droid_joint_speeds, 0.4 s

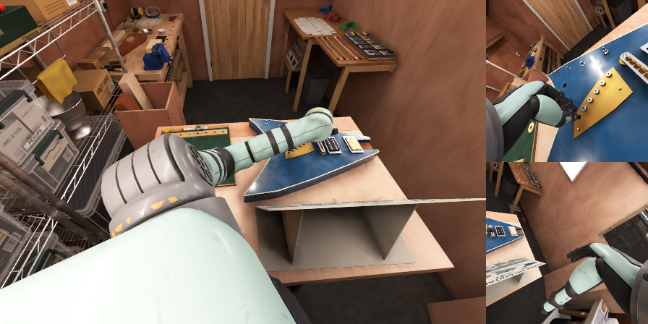R joints 147 41 -86 88 -103 109 -137, 340 38 574, 0 0 -100, 100 0 0, 81, tips 13 -10 103, 18 89 104, 3 90 105. L joints 22 38 -8 94 59 -143 144, 445 449 75, 0 0 -100, -9 -100 0, 1, tips 12 -33 104, 20 -44 105, 5 -49 105. Torso joints 435. Base. Head 60 49. Camera 32 70 605, 32 57 -75, 87 -50 0

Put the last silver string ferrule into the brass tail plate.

[0.00, 0.00, 0.00, 0.00, 0.00, 0.00, 0.00, 0.00, 0.000, 0.000, 0.000, 0.000, 0.000, 0.000, 0.000, 0.000, 0.000, -0.01, -0.02, -0.02, 0.00, -0.02, 0.02, 0.01, 1.00, 0.000, 0.000, 0.000, 0.000, 0.000, 0.000, 0.000, 0.000, 0.000, 0.000, 0.000, 0.000, 0.000, 0.00, 0.00]
